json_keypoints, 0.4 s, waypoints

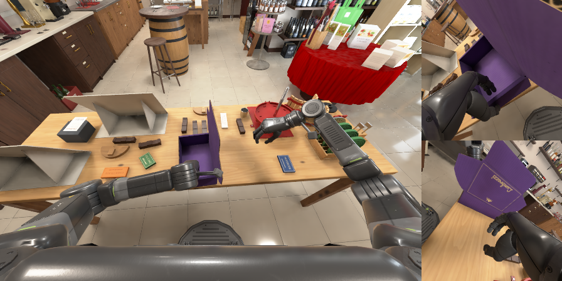R 469 -238 952, 2 17 -98, 10 98 17, 28, tips 15 25 124, 24 68 125, 6 68 125, -10 41 66, -21 39 59. L 321 67 873, -12 -1 -99, -99 -7 12, 30, tips 15 -24 124, 24 -69 125, 7 -69 125, -10 -40 66, -22 -39 60. Base. Head 0 52. Camera 68 -1 1463, 62 0 -79, 0 -100 0
{"right": {"points": [466.9, -258.7, 1070.4, 466.2, -261.8, 948.0, 471.3, -214.4, 956.4], "thumb": [15.3, 24.9, 123.9], "index": [23.8, 68.3, 124.9], "middle": [6.5, 68.4, 124.8], "ring": [-9.9, 40.5, 66.1], "little": [-21.3, 39.5, 59.0]}, "left": {"points": [335.1, 67.6, 991.9, 296.1, 65.0, 875.8, 345.3, 68.6, 869.8], "thumb": [15.1, -23.9, 123.9], "index": [24.1, -68.5, 124.9], "middle": [6.8, -68.7, 125.2], "ring": [-9.8, -40.4, 66.5], "little": [-21.7, -39.0, 59.7]}, "base": [0.0, 0.0, 0.000], "head": [0.000, 0.900]}

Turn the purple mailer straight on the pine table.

{"right": {"points": [467.0, -259.0, 1070.4, 466.3, -262.1, 948.0, 471.4, -214.6, 956.4], "thumb": [15.8, 24.8, 124.0], "index": [23.9, 67.7, 124.8], "middle": [6.4, 67.7, 124.6], "ring": [-9.9, 40.5, 65.8], "little": [-21.0, 39.5, 59.1]}, "left": {"points": [335.2, 67.2, 1045.1, 296.1, 64.8, 929.0, 345.2, 68.3, 923.0], "thumb": [15.7, -24.3, 123.9], "index": [24.8, -69.1, 124.9], "middle": [7.2, -68.4, 125.0], "ring": [-9.8, -40.3, 65.7], "little": [-20.8, -39.8, 59.1]}, "base": [0.0, 0.1, 0.000]}
